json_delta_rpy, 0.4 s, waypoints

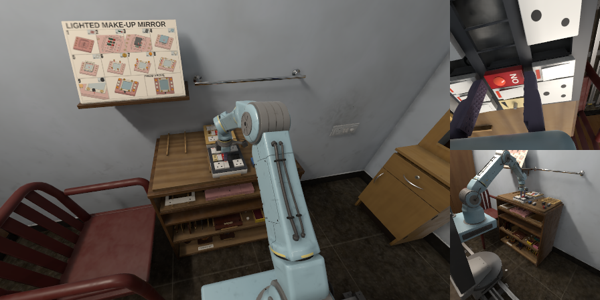R 651 49 857, 0 -1 -100, -100 -2 0, 48. Base. Head -11 40. Camera 24 169 1436, 76 -14 -64, -19 -98 0

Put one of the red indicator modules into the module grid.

{"arm": {"position": {"x": 4.8, "y": 0.3, "z": 8.9}, "rotation": {"roll": 0.3, "pitch": -0.1, "yaw": 0.0}, "grip": 0.11}, "head": {"pan": -0.2, "tilt": 0.0}}
